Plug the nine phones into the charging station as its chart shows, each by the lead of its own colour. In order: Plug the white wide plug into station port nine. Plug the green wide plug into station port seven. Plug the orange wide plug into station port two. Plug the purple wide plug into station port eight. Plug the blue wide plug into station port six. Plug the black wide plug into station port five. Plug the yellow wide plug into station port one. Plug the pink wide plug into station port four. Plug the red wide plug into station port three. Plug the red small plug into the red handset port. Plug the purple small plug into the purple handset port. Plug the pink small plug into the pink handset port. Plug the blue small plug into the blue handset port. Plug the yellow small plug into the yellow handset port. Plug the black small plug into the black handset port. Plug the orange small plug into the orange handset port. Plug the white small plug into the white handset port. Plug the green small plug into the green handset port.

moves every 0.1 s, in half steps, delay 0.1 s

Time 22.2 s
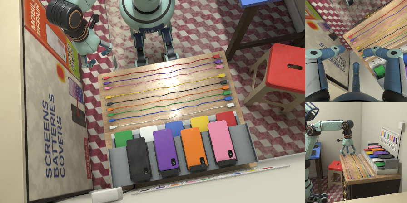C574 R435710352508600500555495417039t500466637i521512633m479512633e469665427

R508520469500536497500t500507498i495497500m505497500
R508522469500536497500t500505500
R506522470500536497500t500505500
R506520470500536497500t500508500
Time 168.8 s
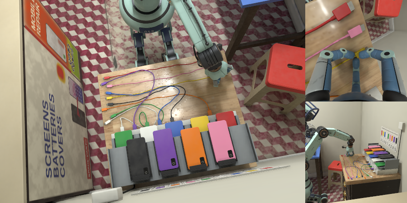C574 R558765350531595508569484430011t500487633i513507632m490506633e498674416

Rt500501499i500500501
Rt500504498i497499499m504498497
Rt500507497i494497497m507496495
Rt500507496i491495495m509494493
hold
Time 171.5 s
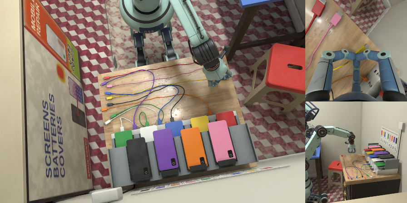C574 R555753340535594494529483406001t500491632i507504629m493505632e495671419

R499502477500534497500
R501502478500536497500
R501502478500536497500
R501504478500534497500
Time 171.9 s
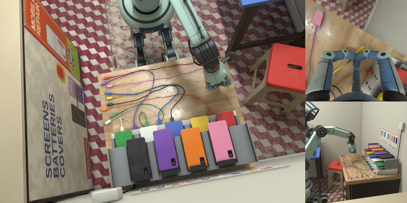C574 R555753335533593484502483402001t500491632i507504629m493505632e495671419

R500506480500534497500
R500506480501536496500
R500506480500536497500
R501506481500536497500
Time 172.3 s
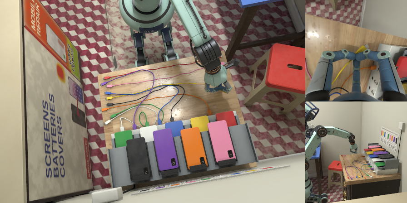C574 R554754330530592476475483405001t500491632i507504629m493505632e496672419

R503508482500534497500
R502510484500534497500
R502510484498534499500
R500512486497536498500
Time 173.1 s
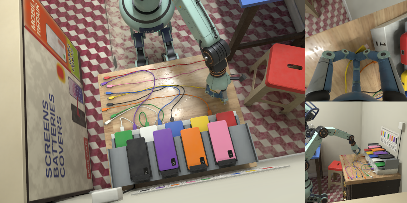C574 R555759323516591462429483431001t500491632i507504629m493505632e500675416

R502512484498532499500
R501512481498526499500
R500508476498518499500
R500502483
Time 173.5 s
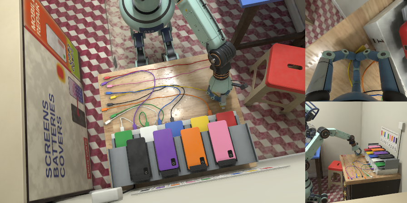C574 R555762319509590458416484449001t500491632i507504629m493505632e504678413

R499500494
hold
hold
hold
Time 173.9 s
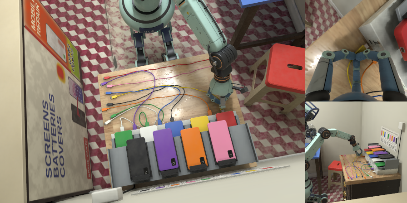C574 R555762317508590457415484450001t500491632i507504629m493505632e504678413

R502500494499504509500
R504500488500508514500
R505502489500506510500
R503500492499502504500
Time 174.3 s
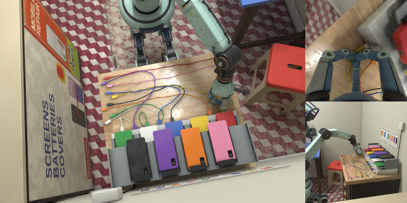C574 R555762315500590457414478453001t500491632i507504629m493505632e507681411

R501498491496500502500
R501498491493500500500
R501500491488500496500
R503498490483500496500t500504498i498499500m505496496
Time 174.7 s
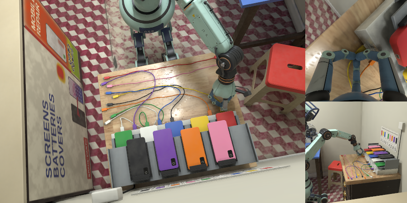C574 R556762314500588452414476455001t500491632i507504629m493505632e507681411

R501498488482500497500t500503498i499500500m504496497
R500498486482500497500t500504498i498499499m505496496
R503498482485500497500t500505497m506495495
R504498481490500497500t500506497i497498498m507495495
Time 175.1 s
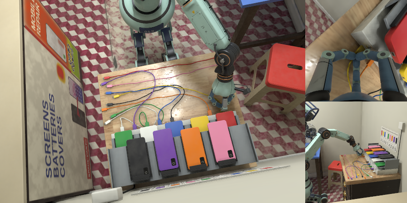C574 R556761312502582442414472458001t500491632i507503630m493505632e506679413

Rt500506497i496498497m508494494
Rt500507497i495498497m509494494
R501502491
R500502497
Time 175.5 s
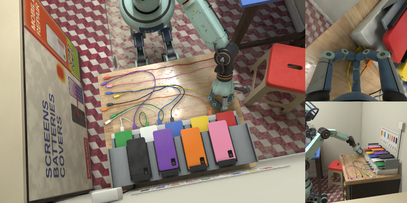C574 R556761312502580440414472458000t500491632i506503630m493505632e506679413

R501502498t500507496
hold
R501500496
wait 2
Rt500506497i496498497m508494494
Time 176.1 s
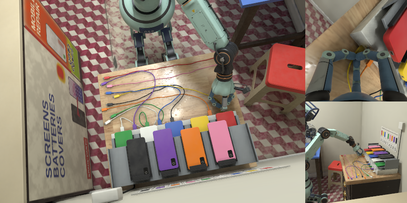C574 R556761312502580440414472458000t500491632i506503630m493506633e506678414

Rt500500498i501500499m502497496
Rt500495500i506503502m495501499
Rt500493501i507504503m493502500
Rt500493502i506504503m493503501
Rt500494502m496502501
Rt500498500
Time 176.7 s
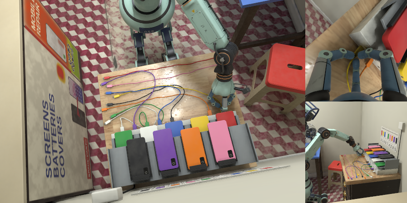C574 R556761311502580440414472458014t500484633i512507632m487508632e506678414

hold
Rt500501500i502501501
Rt500501500i502502501
Ri503502501
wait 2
R499482509502494501500
R496464519502486501500i503502501
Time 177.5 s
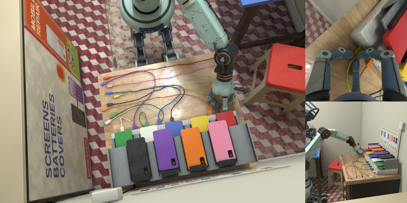C574 R556761311502580440414472458016t500484633i513508632m486508633e506678414

R496462527503478502500i501500500
R496474527506470502500i499499500
R497478525506464502500
R495480524506464502500
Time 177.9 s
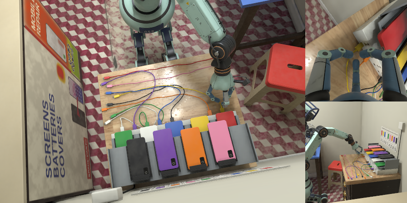C574 R555754317513582444424472441017t500484633i515508633m486508633e499672420

R497482525506464502500
R497486528505464503500
R498490530505464503500
R498494530505464506500
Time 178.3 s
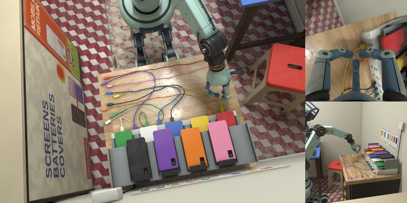C574 R555750324525584452443473422016t500484633i514508633m486508633e495669423

R498500530505464506500
R500504532504464505500
R501504533503464507500
R500506534503464507500
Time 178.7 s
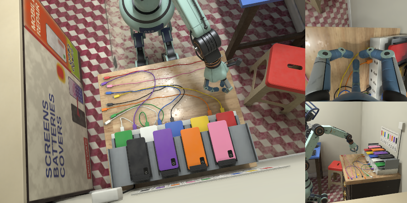C574 R555750330532587462465474410016t500484633i514508633m486508633e493667425

R500506534503464507500
R498506533503464507500
R500506532503464507500
R501506533503466507500
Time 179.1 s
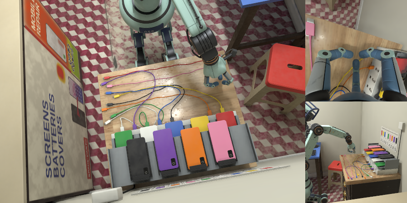C574 R555752339537589474495474404016t500484633i514508633m486508633e491666427

R500506534503466507500
R500506534504464508500
R501506533504464508500
R503506534503464507500
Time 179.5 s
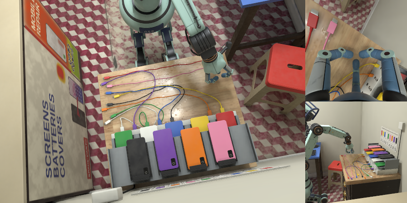C574 R555753346538591485519476405016t500484633i514508633m486508633e491666427

R502506536503464507500
R501506533503464507500
R501506533503464507500
R501506533504466505500
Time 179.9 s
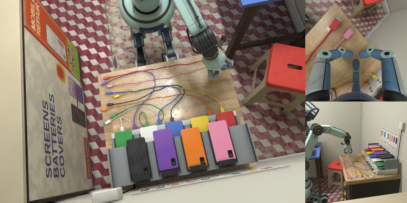C574 R556754355535594498548480415016t500484633i514508633m486508633e492666427

R501506533504466505500
R502506528503470507500
R500504517502482504500
hold
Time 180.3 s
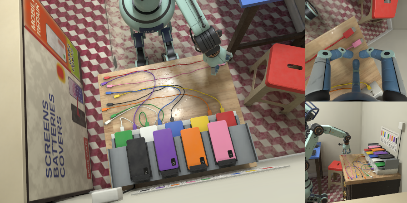C574 R556755361531595507567483427016t500484633i514508633m486508633e493667426

hold
hold
hold
R503518502
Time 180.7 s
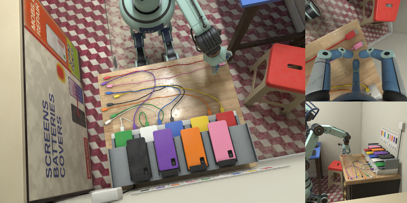C574 R556756362531595508569484429016t500484633i514508633m486508633e493667426

R508536506
R509540509
R505536506
R502528504
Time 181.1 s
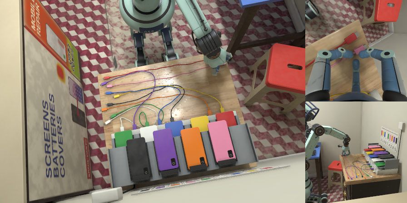C574 R557763363531595508569484429016t500484633i514508633m486508633e494668424

R502520501
hold
R500510500
hold
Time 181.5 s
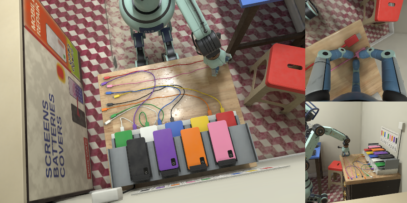C574 R557765363531595508568484429016t500485632i514508632m486508632e495668424

hold
Rt500504501i496498501m504498501
hold
Rt500504501
Rt500504500i496498501m504497500
